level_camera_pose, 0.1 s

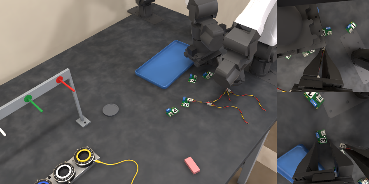R 243 638 818, 16 98 8, 45 0 -89, 38. L 260 616 760, -3 87 50, 100 0 5, 9. Camera 652, -3 69 72, 100 5 0
R561660454516598508545500411038 L565654440497587550600500505009

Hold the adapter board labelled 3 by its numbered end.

L565654440497587550600500505000
